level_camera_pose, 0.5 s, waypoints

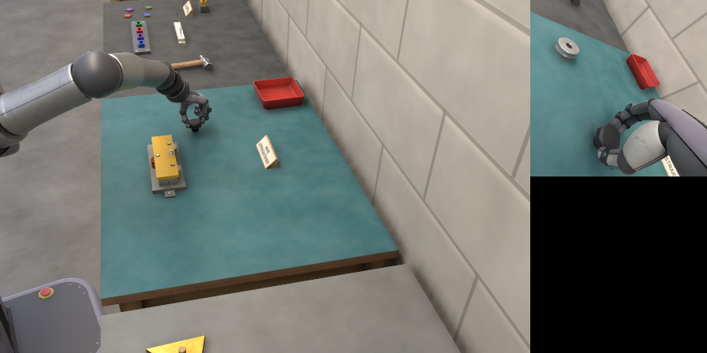R -183 794 1296, 0 100 0, 76 0 65, 31, tips 13 18 104, 20 62 105, 5 60 105, -9 36 47. Base. Camera 830, 1 60 80, 100 -1 0
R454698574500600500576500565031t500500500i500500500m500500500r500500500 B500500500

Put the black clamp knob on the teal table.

R454701574500600500576500565030t500499500i500501500m500501500
